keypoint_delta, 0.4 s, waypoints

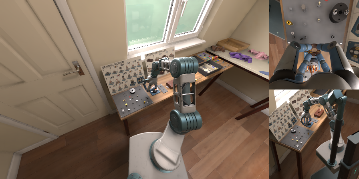R 138 678 575, -17 98 -8, 28 12 95, 31, tips 0 -24 158, 25 0 158, 0 26 158, -25 0 158. Base. Head -1 50. Camera 1496, 0 77 64, 100 0 0

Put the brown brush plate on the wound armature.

R539450513522507531527498498t500510496i486500494m500486494r513500494 B500500500
